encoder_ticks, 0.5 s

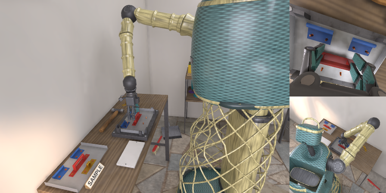R joints 109 21 31 120 -101 -37 109, 553 -105 69, 0 0 -100, -23 -97 0, 79. Torso joints 813. Base. Camera 383 908 664, 8 -91 -41, -100 -5 -8
3284,2287,2404,3418,895,1627,3283,79,813,0,0,2048

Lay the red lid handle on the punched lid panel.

3271,2289,2406,3412,883,1625,3286,69,813,0,0,2048
